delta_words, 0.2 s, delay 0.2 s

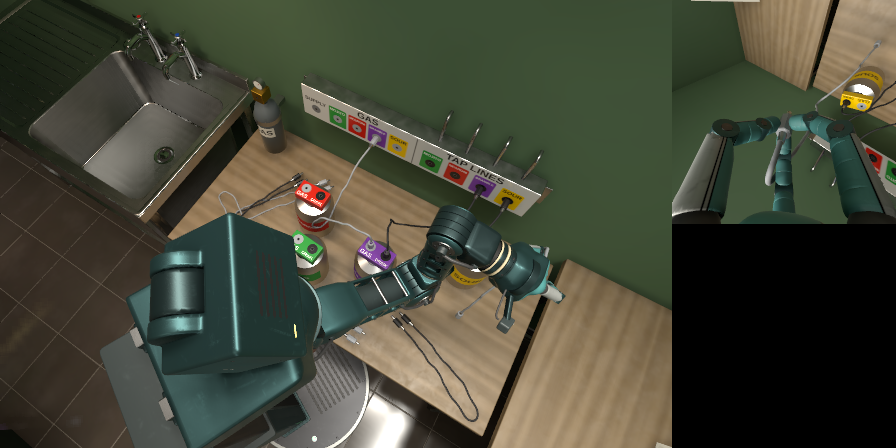R 362 723 203, 68 73 5, -49 40 78, 12, tips 0 -14 148, 14 8 149, -11 7 149. Base. Camera 1293, -2 91 41, 100 2 0

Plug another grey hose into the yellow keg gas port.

R right 0 tipaway 0 open 30t500534473i458476455m542476454 B500500500
